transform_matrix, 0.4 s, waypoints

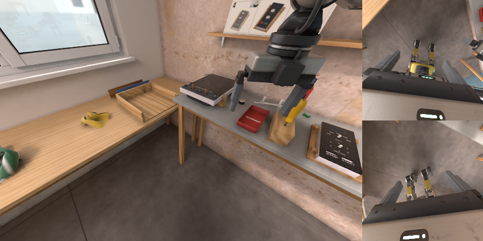R 375 -192 256, 0 0 -100, -17 -99 0, 110. L 331 83 465, 0 0 -100, 0 -100 0, 110. Base. Head 0 40. Camera 125 0 426, 77 0 -64, 0 -100 0
right matrix: 0.986 -0.169 0.004 0.375 -0.169 -0.986 0.002 -0.192 0.003 -0.003 -1.000 0.256; gripper: 0.110
left matrix: 1.000 0.000 0.001 0.331 0.000 -1.000 -0.001 0.083 0.001 0.001 -1.000 0.465; gripper: 0.110
base: 0.000 0.000 0.000
head: 0.000 0.700

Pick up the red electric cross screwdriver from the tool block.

right matrix: 0.986 -0.169 0.002 0.375 -0.169 -0.986 0.002 -0.192 0.002 -0.003 -1.000 0.256
left matrix: 1.000 0.000 0.000 0.331 0.000 -1.000 0.000 0.082 0.000 0.000 -1.000 0.465
base: 0.116 -0.005 -0.082
